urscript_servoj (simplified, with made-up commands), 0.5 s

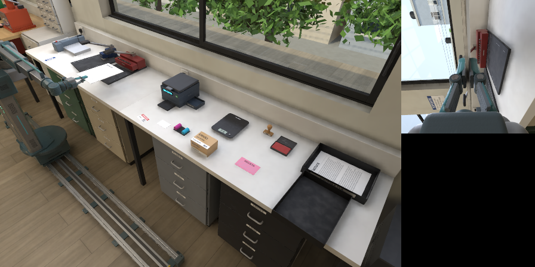R joints 87 83 139 140 89 -85 -7, 314 -741 165, 100 -4 -2, -2 0 -100, 3. Torso joints 672. Base. Camera -423 -2506 1101, 57 49 -66, 65 -76 -1
servoj([1.5223, 1.4457, 0.139, 0.140, 1.5592, -1.4826, -0.1221])
rq_move(246)
set_torso([0.672])
set_base([0.000, 0.000, 0.0000])

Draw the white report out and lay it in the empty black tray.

servoj([1.5218, 1.4435, 0.139, 0.140, 1.5682, -1.4832, -0.1255])
rq_move(255)
set_base([-0.001, -0.162, -0.0001])
